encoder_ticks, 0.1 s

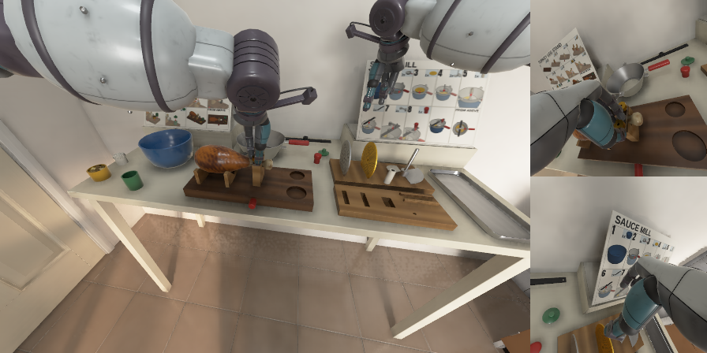R joints 147 45 -95 82 65 -99 81, 889 -369 242, -1 -1 -100, 64 -77 0, 59, tips 21 4 153, 21 112 155, 9 54 93. L joints 153 33 -104 119 70 -85 100, 703 24 143, 5 0 -100, -97 -22 -5, 15, tips 22 -40 153, 34 -76 155, 9 -76 154. Torso joints 279. Base. Head 0 36. Camera 265 0 393, 80 0 -59, 0 -100 0
3721,2563,973,2982,2793,920,2967,59,21,4,153,21,112,155,9,54,93,3791,2427,864,3406,2848,1077,3183,15,22,-40,153,34,-76,155,9,-76,154,279,0,0,2048,2048,2463

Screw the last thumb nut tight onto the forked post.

3721,2563,973,2982,2793,920,2966,59,22,4,153,21,112,155,9,54,92,3765,2517,886,3423,2848,1272,2877,0,21,-49,150,33,-72,153,9,-72,153,279,0,0,2048,2048,2463
